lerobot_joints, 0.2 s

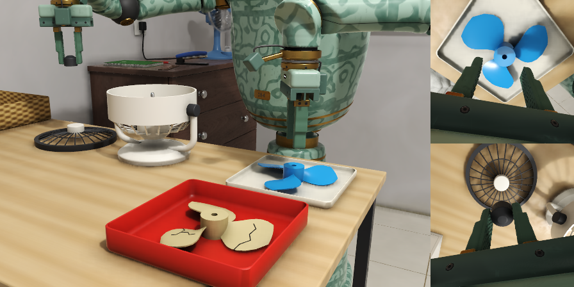R joints 86 26 -58 73 124 -142 -141, 585 -198 950, -1 0 -100, -84 55 0, 28. L joints 61 71 -62 123 108 -107 44, 390 332 838, 1 0 -100, -62 -78 -1, 54. Torso joints 249. Base. Camera 969 819 1031, -61 -75 -27, -78 63 0
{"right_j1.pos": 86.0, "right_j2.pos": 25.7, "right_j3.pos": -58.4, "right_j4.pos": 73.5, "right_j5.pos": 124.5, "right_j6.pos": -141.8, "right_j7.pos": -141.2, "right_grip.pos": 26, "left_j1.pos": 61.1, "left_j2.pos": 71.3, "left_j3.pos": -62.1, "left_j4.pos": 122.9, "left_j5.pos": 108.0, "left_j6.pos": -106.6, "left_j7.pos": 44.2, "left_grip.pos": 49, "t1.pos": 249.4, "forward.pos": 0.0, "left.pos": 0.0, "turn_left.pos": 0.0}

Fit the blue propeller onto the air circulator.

{"right_j1.pos": 86.0, "right_j2.pos": 25.7, "right_j3.pos": -58.4, "right_j4.pos": 73.5, "right_j5.pos": 124.5, "right_j6.pos": -141.8, "right_j7.pos": -141.2, "right_grip.pos": 18, "left_j1.pos": 61.0, "left_j2.pos": 71.3, "left_j3.pos": -62.0, "left_j4.pos": 122.8, "left_j5.pos": 108.1, "left_j6.pos": -106.4, "left_j7.pos": 43.9, "left_grip.pos": 49, "t1.pos": 249.4, "forward.pos": 0.0, "left.pos": 0.0, "turn_left.pos": 0.0}
